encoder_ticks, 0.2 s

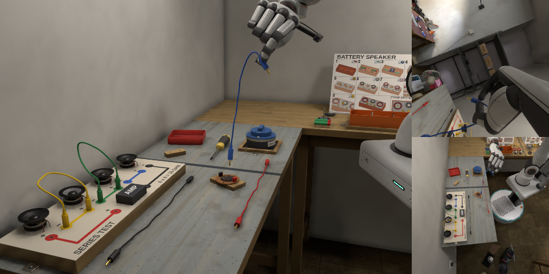R joints 45 -3 123 -74 -116 62, 471 -60 1137, 59 38 -72, -1 89 46, 0, tips 24 51 155, 26 78 157, 9 64 89, -15 61 79, -32 59 72. Torso joints 504. Base. Camera 641 865 1232, -4 -96 -29, -100 4 -2
2563,2018,3449,1203,726,2748,0,24,51,155,26,78,157,9,64,89,-15,61,79,-32,59,72,504,0,0,2048

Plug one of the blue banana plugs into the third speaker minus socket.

2494,2055,3410,1210,704,2733,0,25,60,151,28,69,152,9,64,89,-15,61,79,-31,59,72,504,0,0,2048
